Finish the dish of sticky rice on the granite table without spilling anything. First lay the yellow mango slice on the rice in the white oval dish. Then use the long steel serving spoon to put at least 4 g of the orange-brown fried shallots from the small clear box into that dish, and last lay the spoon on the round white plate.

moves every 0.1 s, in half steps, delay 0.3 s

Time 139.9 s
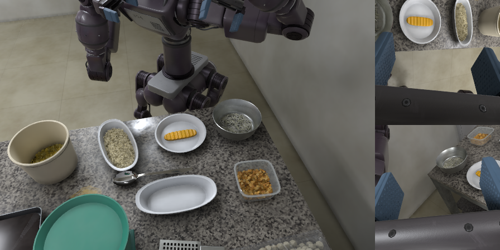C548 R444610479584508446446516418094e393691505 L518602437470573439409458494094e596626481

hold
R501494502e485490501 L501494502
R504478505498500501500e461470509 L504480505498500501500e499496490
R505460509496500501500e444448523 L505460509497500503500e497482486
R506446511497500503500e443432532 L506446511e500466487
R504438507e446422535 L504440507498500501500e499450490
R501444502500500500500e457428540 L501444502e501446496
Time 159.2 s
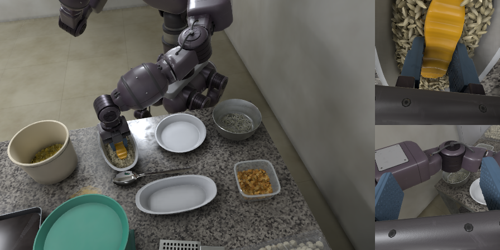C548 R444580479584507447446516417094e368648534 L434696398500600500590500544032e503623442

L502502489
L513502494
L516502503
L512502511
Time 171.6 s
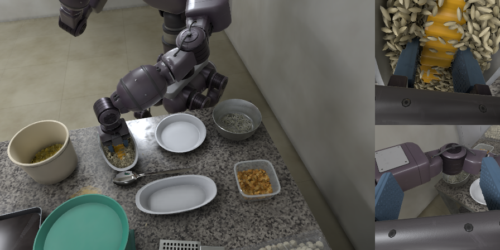C548 R444580479584507447446516417094e368648534 L433698397500600500590500544042e501624443

hold
hold
hold
hold
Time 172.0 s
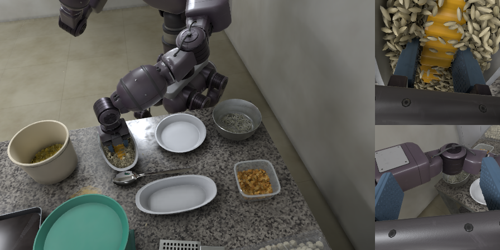C548 R444580479584507447446516417094e368648534 L433698397500600500590500544042e501624443

hold
hold
hold
hold
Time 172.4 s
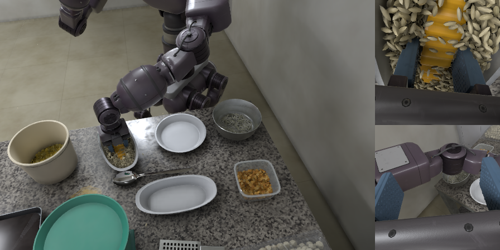C548 R444580479584507447446516417094e368648534 L433698397500600500590500544042e501624443

hold
hold
hold
hold
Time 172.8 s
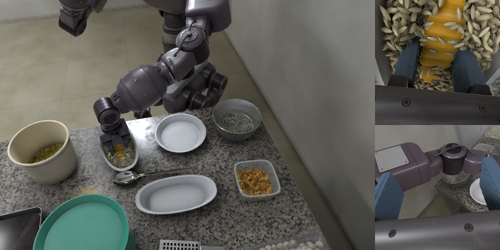C548 R444580479584507447446516417094e368648534 L433698397500600500590500544042e501624443

hold
hold
hold
hold
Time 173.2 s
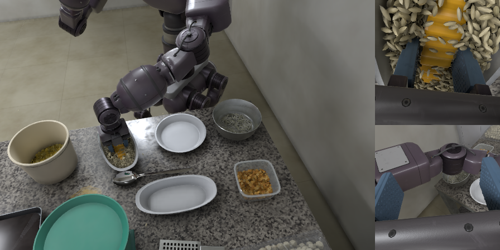C548 R444580479584507447446516417094e368648534 L433698397500600500590500544042e501624443

hold
hold
hold
hold
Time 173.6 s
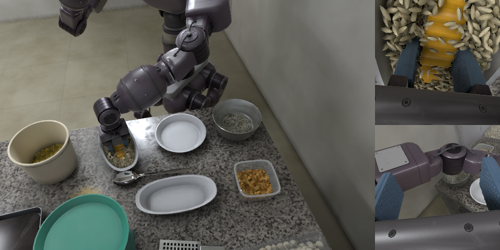C548 R444580479584507447446516417094e368648534 L433698397500600500590500544042e501624443

hold
hold
hold
hold
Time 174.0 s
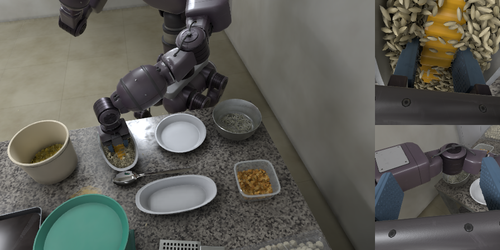C548 R444580479584507447446516417094e368648534 L433698397500600500590500544042e501624443

hold
hold
hold
hold
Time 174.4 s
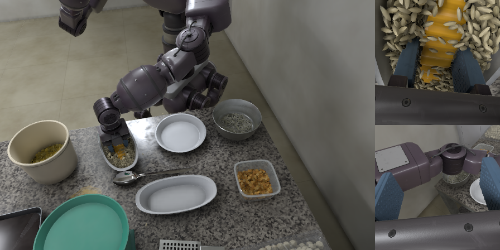C548 R444580479584507447446516417094e368648534 L433698397500600500590500544042e501624443

hold
hold
hold
hold
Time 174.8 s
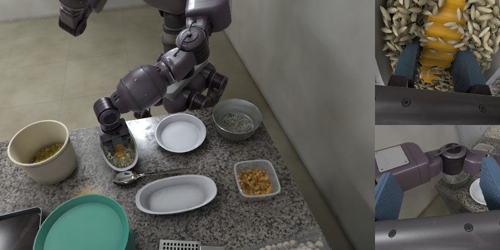C548 R444580479584507447446516417094e368648534 L433698397500600500590500544042e501624443

hold
hold
hold
hold
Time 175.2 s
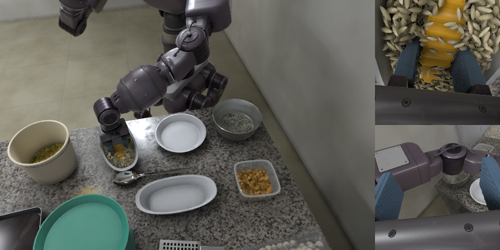C548 R444580479584507447446516417094e368648534 L433698397500600500590500544042e501624443

hold
hold
hold
L500494500
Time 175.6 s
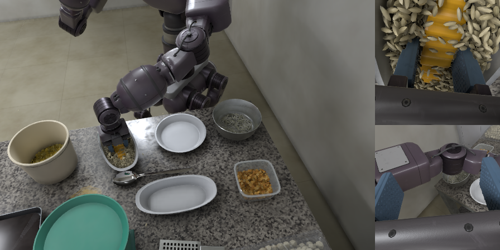C548 R444580479584507447446516417094e368648534 L433698397500600500590500544042e501624443

L500482500
L500468500502496499500
L502454499503492501500
L504436494503482508500
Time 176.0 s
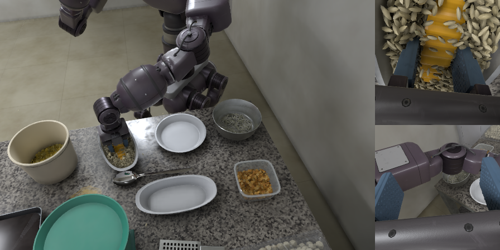C548 R444580479584507447446516417094e368648534 L433697397500600500590500544041e501624443

L511424490506470513500
L528438476508458516500
L543464464510450518497
L555488456510446518500
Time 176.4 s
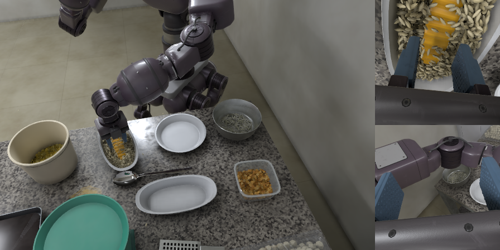C548 R444580479584507447446516417094e368648534 L434687397497600501585502552041e504619441

L557494451511446520500
L559498450509446520500
L559498450509446520500
L559498450509446520500
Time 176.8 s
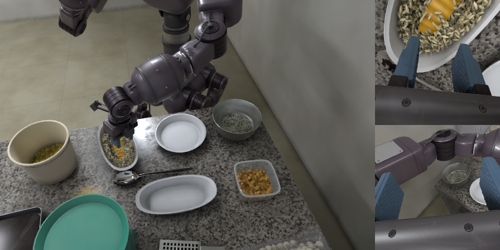C548 R444580479584507447446516417094e368648534 L443680390484599504562507578041e515616440

L559498450509446520500
L557498451508448518500
L554502454508450518500
L547512459508452516500
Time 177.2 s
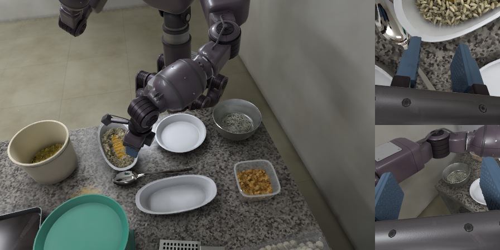C548 R444580479584507447446516417094e368648534 L455679379468595501526507596038e525618440

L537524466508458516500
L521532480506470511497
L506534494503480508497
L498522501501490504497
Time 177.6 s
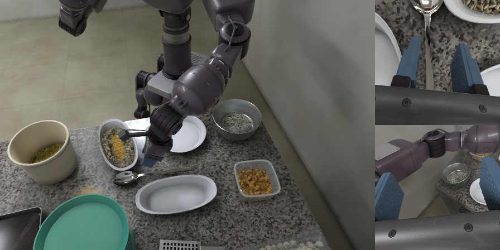C548 R444580479584507447446516417094e368648534 L465680370458590494491502600038e533619442

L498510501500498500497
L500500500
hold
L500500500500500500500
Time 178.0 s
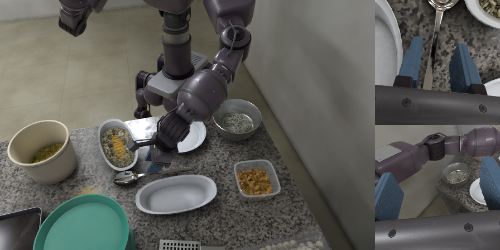C548 R444580479584507447446516417094e368648534 L467685369454588490478499598035e534623443

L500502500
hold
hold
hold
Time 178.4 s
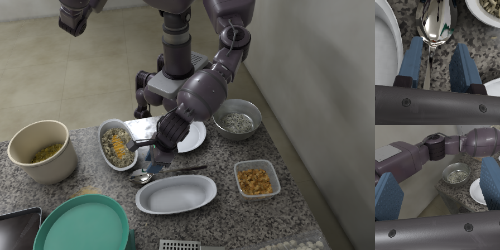C548 R444580479584507447446516417094e368648534 L467685369455589490479500598035e534623443

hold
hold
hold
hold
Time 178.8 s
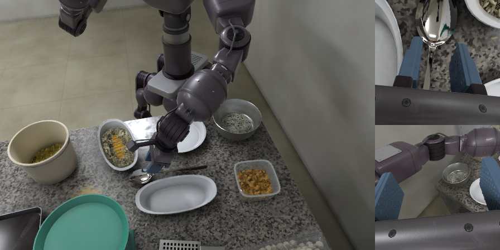C548 R444580479584507447446516417094e368648534 L467685369454589490479500598035e534623443

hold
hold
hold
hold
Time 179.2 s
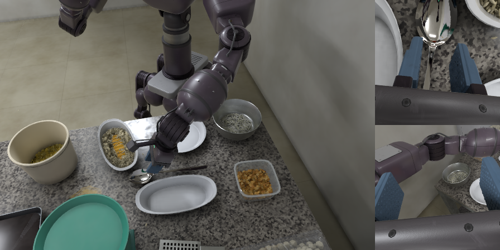C548 R444580479584507447446516417094e368648534 L467685369455589490479500598035e534623443

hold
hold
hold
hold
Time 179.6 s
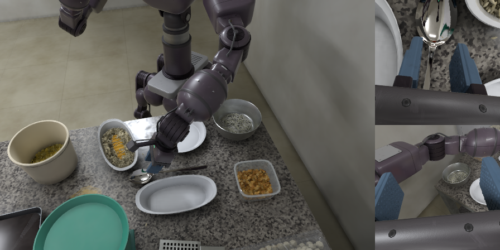C548 R444580479584507447446516417094e368648534 L467685369455589490479500598035e534623443

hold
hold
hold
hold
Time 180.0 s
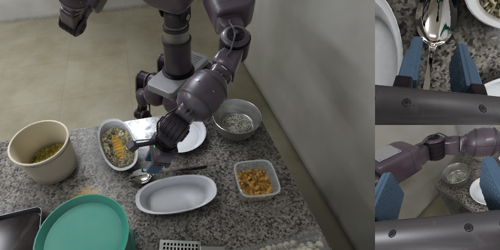C548 R444580479584507447446516417094e368648534 L467685369455589490479500598035e534623443

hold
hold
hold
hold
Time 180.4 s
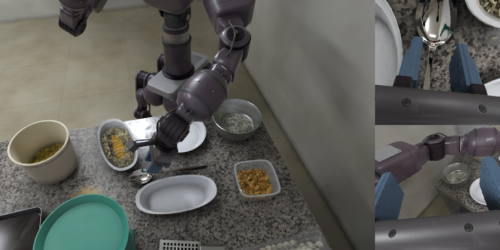C548 R444580479584507447446516417094e368648534 L467685369455589490479500598035e534623443

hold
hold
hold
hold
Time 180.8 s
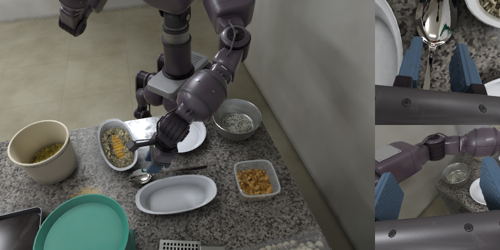C548 R444580479584507447446516417094e368648534 L467685369455589490479500598035e534623443

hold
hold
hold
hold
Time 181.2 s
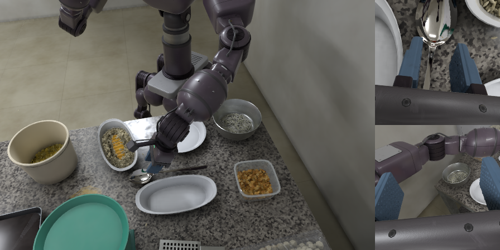C548 R444580479584507447446516417094e368648534 L467685369455589490479500598035e534623443

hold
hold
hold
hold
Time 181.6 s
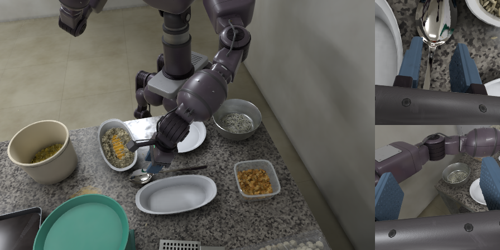C548 R444580479584507447446516417094e368648534 L467685369455589490479500598035e534623443

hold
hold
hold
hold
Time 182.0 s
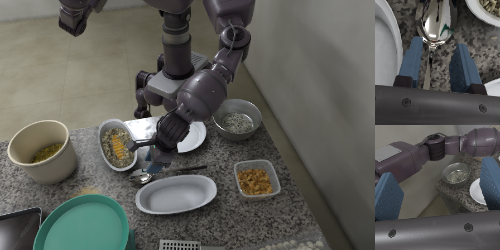C548 R444580479584507447446516417094e368648534 L467685369455589490479500598035e534623443

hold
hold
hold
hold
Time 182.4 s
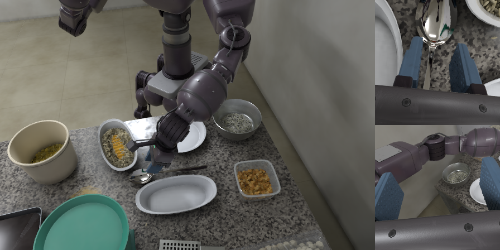C548 R444580479584507447446516417094e368648534 L467685369455589490479500598035e534623443

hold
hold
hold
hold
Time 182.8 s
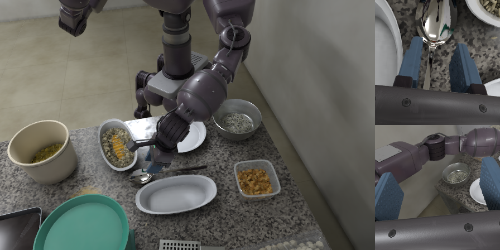C548 R444580479584507447446516417094e368648534 L467685369455589490479500598035e534623443

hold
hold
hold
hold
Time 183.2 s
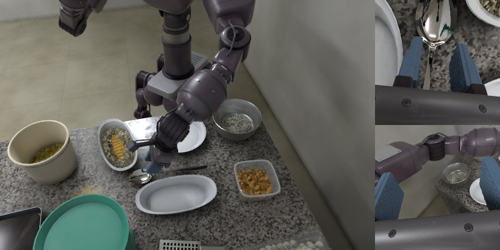C548 R444580479584507447446516417094e368648534 L467685369455589490479500598035e534623443

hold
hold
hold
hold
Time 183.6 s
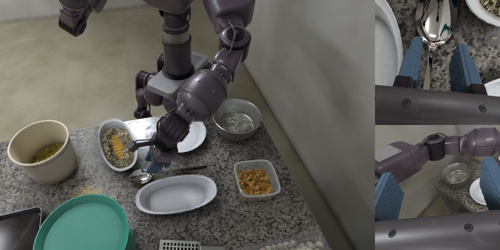C548 R444580479584507447446516417094e368648534 L467685369455589490479500598035e534623443

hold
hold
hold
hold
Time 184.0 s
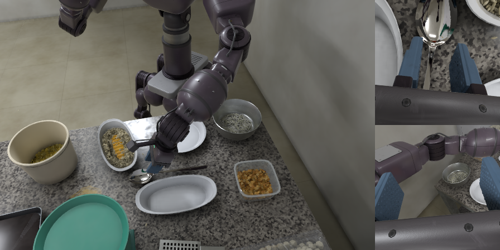C548 R444580479584507447446516417094e368648534 L467685369455589490479500598035e534623443

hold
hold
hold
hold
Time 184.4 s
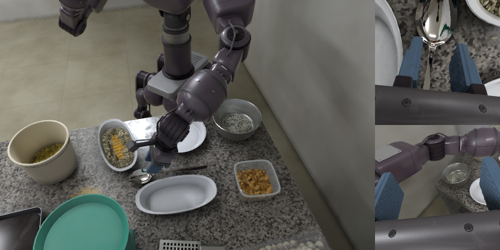C548 R444580479584507447446516417094e368648534 L467685369455589490479500598035e534623443

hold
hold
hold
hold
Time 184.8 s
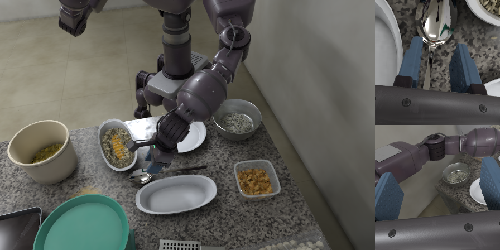C548 R444580479584507447446516417094e368648534 L467685369455589490479500598035e534623443

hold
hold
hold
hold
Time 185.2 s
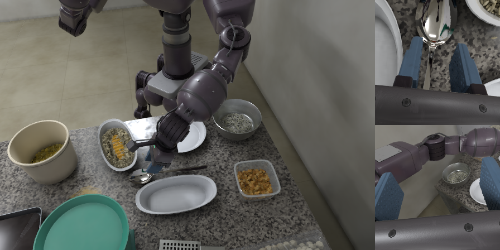C548 R444580479584507447446516417094e368648534 L467685369455589490479500598035e534623443

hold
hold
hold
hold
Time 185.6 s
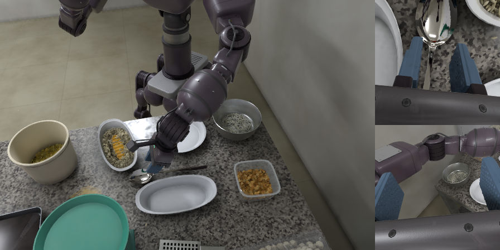C548 R444580479584507447446516417094e368648534 L467685369455589490479500598035e534623443

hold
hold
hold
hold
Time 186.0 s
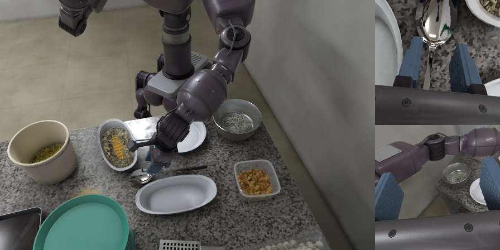C548 R444580479584507447446516417094e368648534 L467685369455589490479500598035e534623443

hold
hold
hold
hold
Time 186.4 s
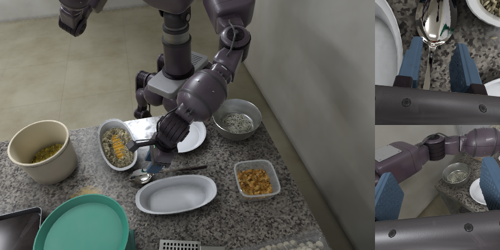C548 R444580479584507447446516417094e368648534 L467685369455589490479500598035e534623443

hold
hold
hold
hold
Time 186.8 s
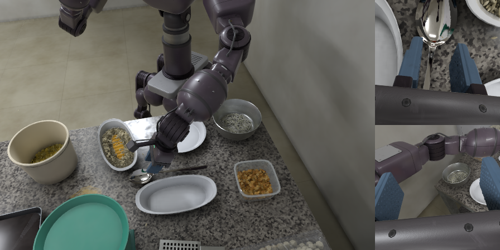C548 R444580479584507447446516417094e368648534 L467685369455589490479500598035e534623443

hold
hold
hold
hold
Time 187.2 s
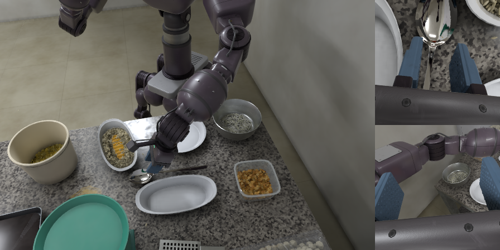C548 R444580479584507447446516417094e368648534 L467685369455589490479500598035e534623443

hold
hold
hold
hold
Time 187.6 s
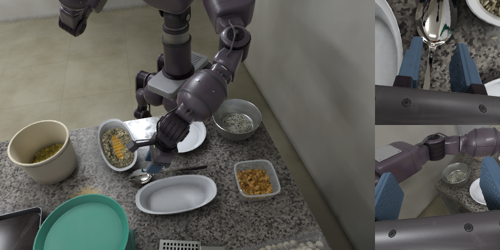C548 R444580479584507447446516417094e368648534 L467685369455589490479500598035e534623443

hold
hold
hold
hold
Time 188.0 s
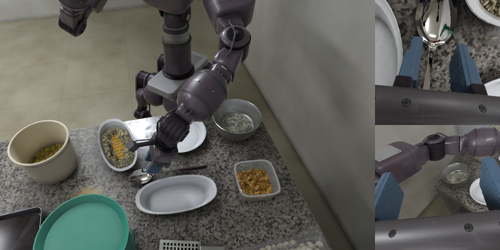C548 R444580479584507447446516417094e368648534 L467685369455589490479500598035e534623443

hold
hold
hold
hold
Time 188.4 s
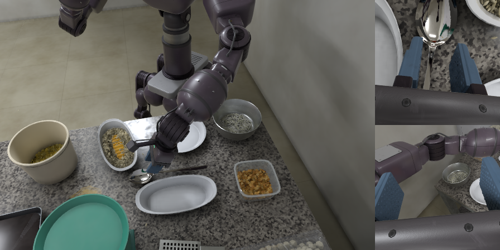C548 R444580479584507447446516417094e368648534 L467685369455589490479500598035e534623443

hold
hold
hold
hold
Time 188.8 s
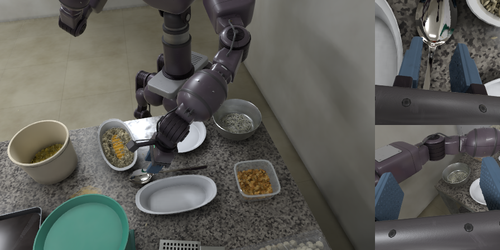C548 R444580479584507447446516417094e368648534 L467685369455589490479500598035e534623443

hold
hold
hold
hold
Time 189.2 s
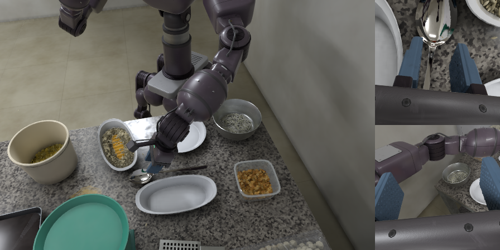C548 R444580479584507447446516417094e368648534 L467685369455589490479500598035e534623443

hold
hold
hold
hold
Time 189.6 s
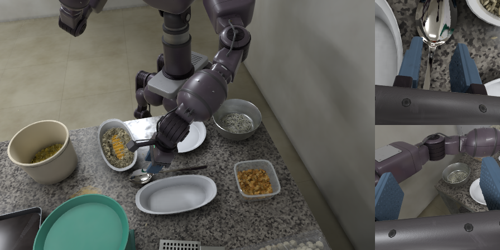C548 R444580479584507447446516417094e368648534 L467685369455589490479500598035e534623443

hold
hold
hold
hold
